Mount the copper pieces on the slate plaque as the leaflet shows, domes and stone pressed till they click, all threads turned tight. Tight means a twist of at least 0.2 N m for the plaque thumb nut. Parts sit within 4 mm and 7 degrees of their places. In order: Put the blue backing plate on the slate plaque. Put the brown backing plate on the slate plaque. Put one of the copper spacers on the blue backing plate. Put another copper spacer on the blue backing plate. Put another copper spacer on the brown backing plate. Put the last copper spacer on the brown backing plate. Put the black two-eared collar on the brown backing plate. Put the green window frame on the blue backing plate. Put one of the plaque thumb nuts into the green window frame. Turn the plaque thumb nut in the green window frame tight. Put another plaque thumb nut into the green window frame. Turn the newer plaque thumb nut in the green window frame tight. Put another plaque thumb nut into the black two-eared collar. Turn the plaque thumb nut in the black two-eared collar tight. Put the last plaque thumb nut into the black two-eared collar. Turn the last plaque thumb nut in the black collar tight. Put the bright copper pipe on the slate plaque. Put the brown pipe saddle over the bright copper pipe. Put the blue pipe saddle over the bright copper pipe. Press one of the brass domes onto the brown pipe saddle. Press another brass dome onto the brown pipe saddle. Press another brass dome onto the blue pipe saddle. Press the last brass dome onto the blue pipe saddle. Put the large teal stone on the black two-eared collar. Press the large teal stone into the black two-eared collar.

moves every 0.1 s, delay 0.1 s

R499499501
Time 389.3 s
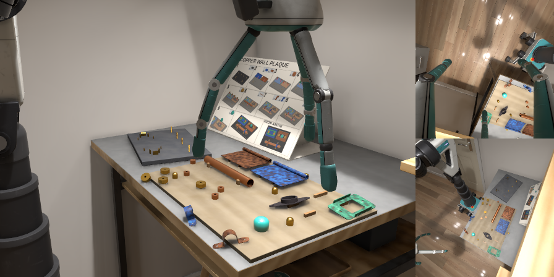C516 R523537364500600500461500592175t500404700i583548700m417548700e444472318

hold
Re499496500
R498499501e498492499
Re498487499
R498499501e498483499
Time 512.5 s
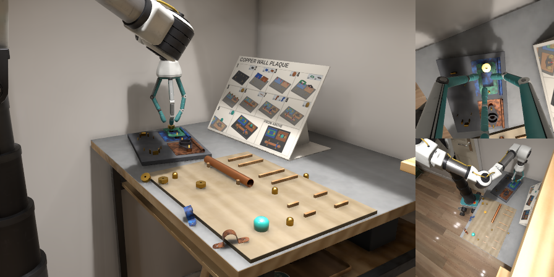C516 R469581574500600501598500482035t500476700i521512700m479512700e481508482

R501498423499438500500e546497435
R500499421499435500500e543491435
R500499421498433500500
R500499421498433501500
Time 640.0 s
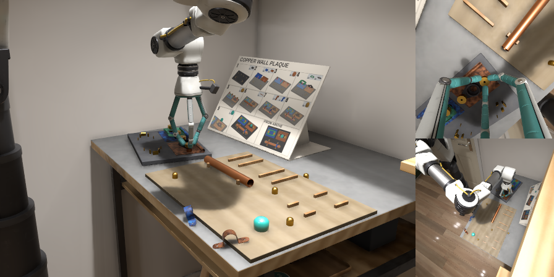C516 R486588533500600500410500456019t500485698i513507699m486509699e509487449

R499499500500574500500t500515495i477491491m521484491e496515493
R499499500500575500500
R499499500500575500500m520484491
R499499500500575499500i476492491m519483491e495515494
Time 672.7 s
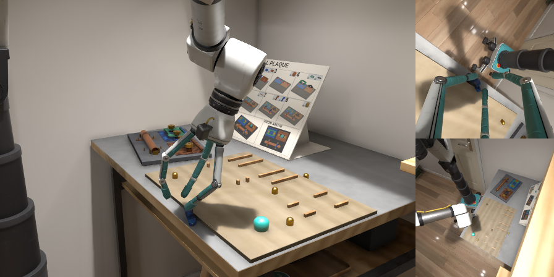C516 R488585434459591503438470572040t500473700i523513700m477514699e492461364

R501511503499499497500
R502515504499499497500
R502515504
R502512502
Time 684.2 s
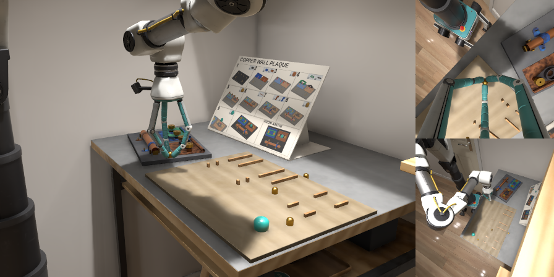C516 R473581501500600500570500571008t500492698i509505698m489506699e513483428

R465496569500515500500e489514572
R465498569501515500500e484515570
R464498569501516500500i482493493e479515568
R465499569501516499500e475514566
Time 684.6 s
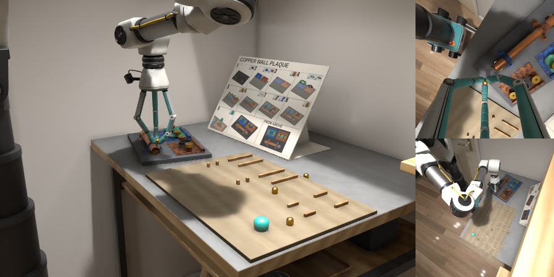C516 R463580521500600499580501559008t500491698i509505698m489506699e510486447

R465499569501515500500e470512565
R465500568501515500500m520487490e466511562
R466503565501514500500i481492492m521487490e464510557
R469508559501512500500t500513495
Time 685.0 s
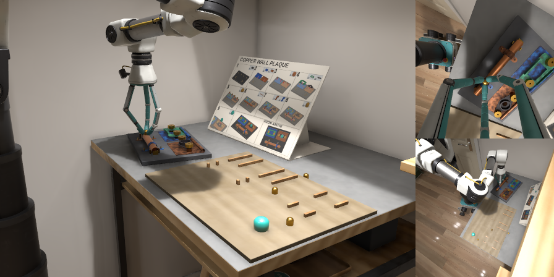C516 R449581548500600499591501542008t500492698i509505698m489506699e496491475

R476514546501508500500m520487490
R485517528
R493516513501502499500
hold
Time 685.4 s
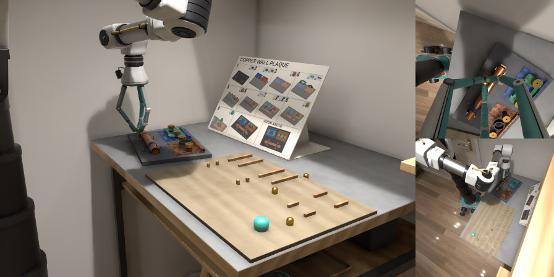C516 R442586562500600499594501533008t500492698i508506698m489506699e487495485

hold
hold
hold
R497501500502500499500
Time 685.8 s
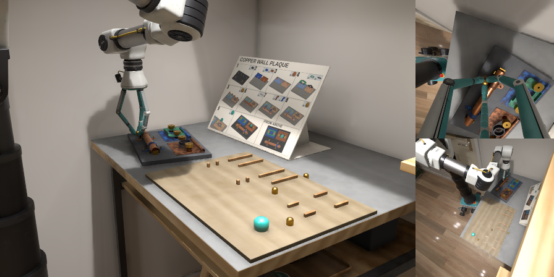C516 R442587563500600500595500533008t500492698i508506698m489506699e487496485

R496502500504500497500
R496503500
R497504500
R498505500
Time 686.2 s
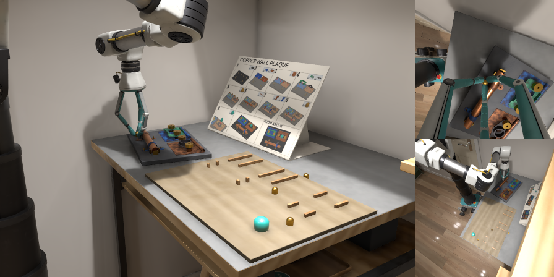C516 R441589563503600503594496533008t500492698i508506698m489506699e487497484

R499505500t500512496i481493493m522488490
R499505500
R499505500
R498506500
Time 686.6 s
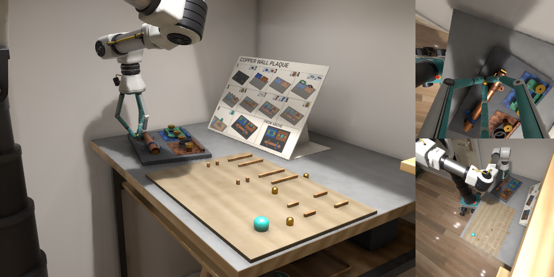C516 R441590563503600504594496533008t500492698i508506699m489506699e486498484

R498507500
R498508500
R498509500
R498509500
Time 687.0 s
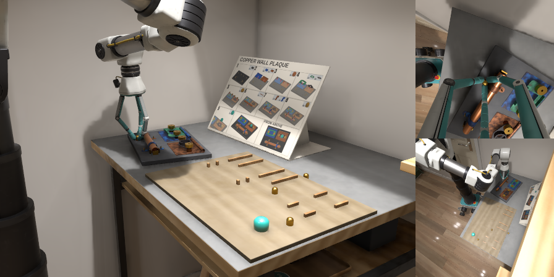C516 R441592563503600504594496533008t500492698i507506698m489506699e486499484

R498508500
R498503499
R498499499t500513495i483489492m521489493e502496501
R498497500e503495500
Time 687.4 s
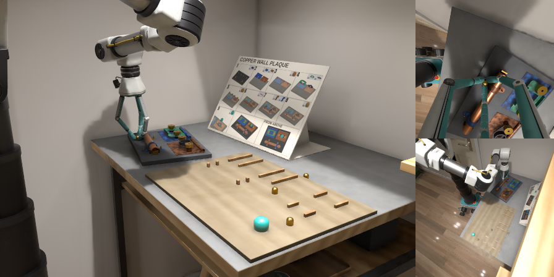C516 R441592563503600504594496533008t500492698i507506698m488506698e485499485

R498495499
Rm522488491
hold
hold
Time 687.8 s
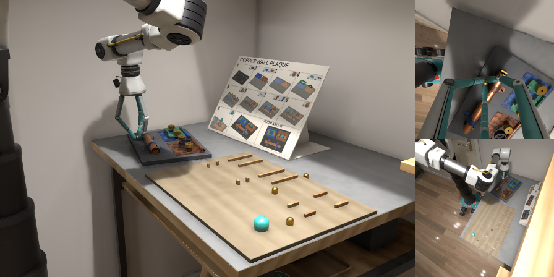C516 R441592563503600503594496533008t500493698i508506699m488507699e486498485

R498497500t500506498i491495496m511493496
Rt500501500i499500500m500500501
R498498500t500499500i501500500m499500500
Rt500498500i501501500m499501500
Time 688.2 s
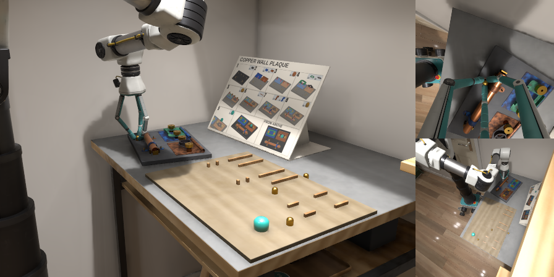C516 R441591563503600504594496533010t500492698i509507699m487507700e486498485

R499498500t500498500i502501500m499501499
R499497500t500498499
R500493500t500498500m499500499
R499491499t500499500
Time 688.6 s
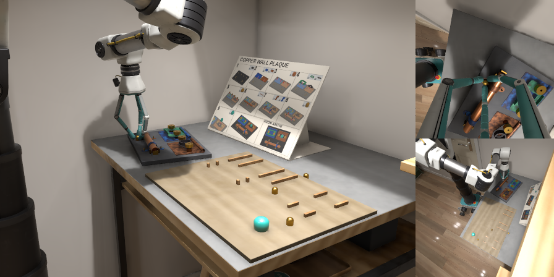C516 R441590563503600504594496533015t500489698i511508699m485509699e486497485

R499492499
Rt500498501i502500500m501500500
R499498500t500497501m502499500
Rt500496501i502500500
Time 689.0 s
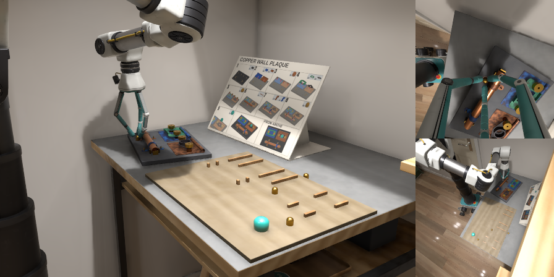C516 R441589563503600504594496533017t500486699i513508699m486508699e487497484

hold
hold
R502489497i501500500
R507480492t500497500i503502500m497502500
R521477478i503502500
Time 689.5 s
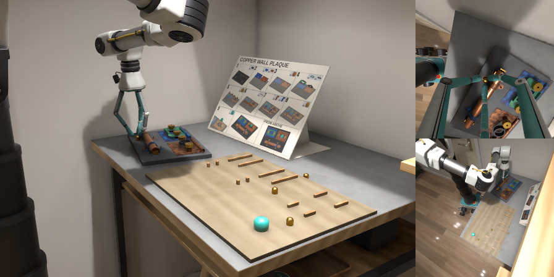C516 R442587563503600504594496533018t500484699i513508699m487508699e487496484

R535481462499499500500t500497500e534486461
R547487450e539486448
R553492444e539485439
R555497441499499501500e535487434
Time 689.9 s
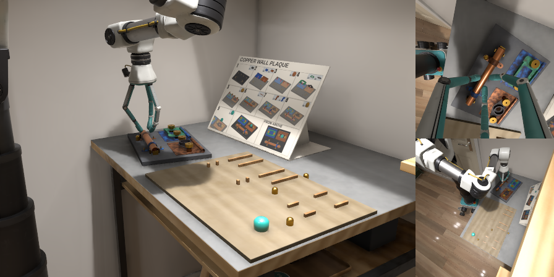C516 R457581548503600504594496534025t500481699i516509699m484509699e501491468

R556498441e530486432
R556499441e525485431
R555499441498499500500
R555499441
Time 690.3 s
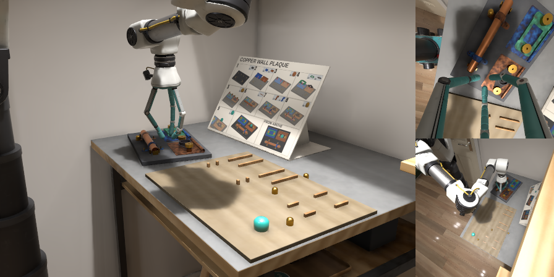C516 R474581530502600503594497534025t500481699i516509699m484509699e509487450

R555499441
R556499441499499501500e507481432
R556499441e503479435
R556499441e499479438
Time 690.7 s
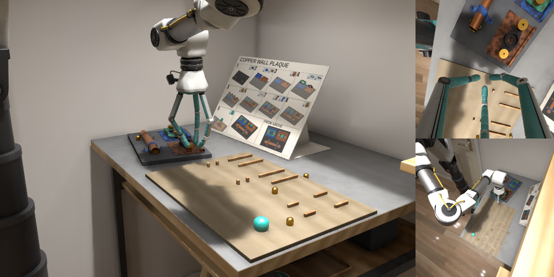C516 R494581510501600502593498536025t500481699i516509699m484509699e513482427

R556498441499499500500
R555499441
R556499441499499500500
R556499441
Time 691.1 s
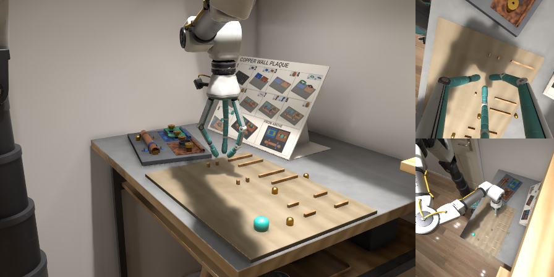C516 R516581488500600501593499537025t500481699i516509699m484509699e511474402

R556500441499499500500
R552502444e490488469
R547505450e492489477
R534509464499500500500
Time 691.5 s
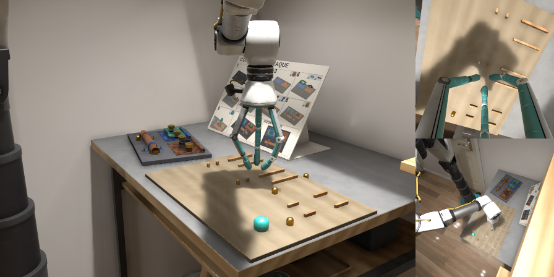C516 R534582469500600501593500538025t500481699i516509699m484510699e508470390

R521512477
R509510489
hold
hold
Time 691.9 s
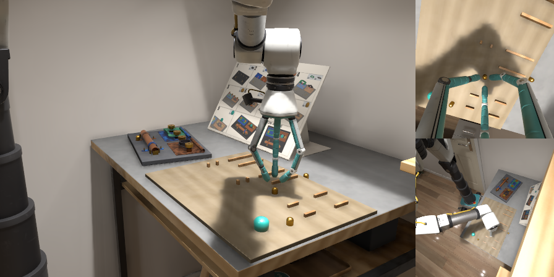C516 R540586463499600500593501538025t500481699i516509699m484510699e507470389

hold
hold
R498504500
R498509501500500499500
R498514501
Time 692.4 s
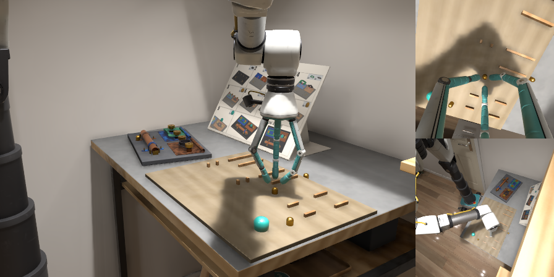C516 R540587463500600500593500537025t500481699i516509699m484510699e508470389

R499515501
R499512500
R499508500t500503500i498499500m501499500
R499504500t500508500i493496500m506496500
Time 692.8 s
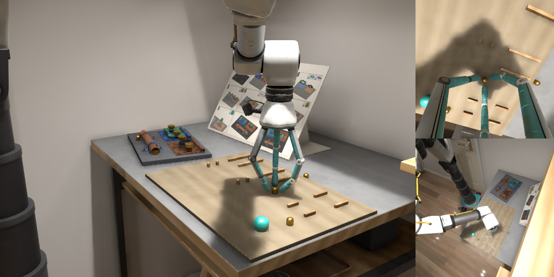C516 R540592463500600500593500537025t500481699i516509699m484509699e508472391

R498502500t500501500i498499500m501499500
R498501500t500506498i491495497m509495497
Rt500504500i498498500m502499500
Rt500504501i497498501m503499501
